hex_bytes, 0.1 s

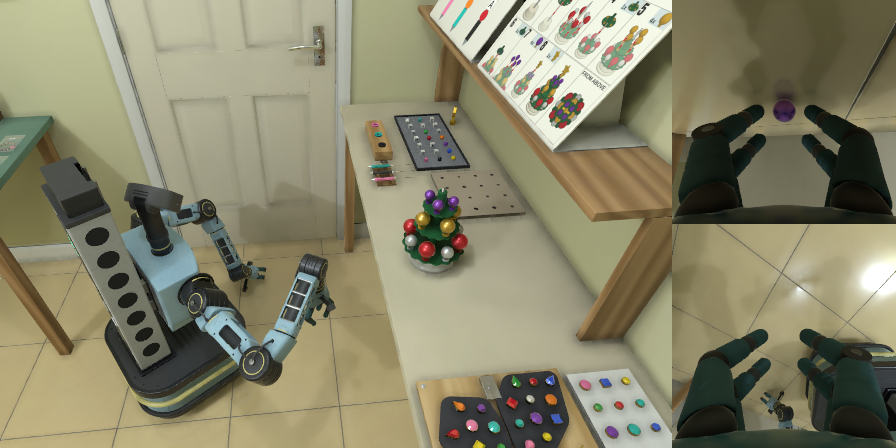R -68 1152 886, 0 100 0, -77 0 -64, 32, tips 19 -24 131, 19 24 131, -19 23 131, -19 -24 131. L -387 1570 1465, 18 70 69, -97 0 26, 41, tips 19 29 131, 19 -28 131, -19 -29 131, -19 29 131. Base. Camera 1601, 0 65 76, 100 0 0

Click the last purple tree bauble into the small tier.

800800800800800800B7D8008008008008008008008008008008008008037FF804800800800C0180076780080089680080088D800800768801800800800
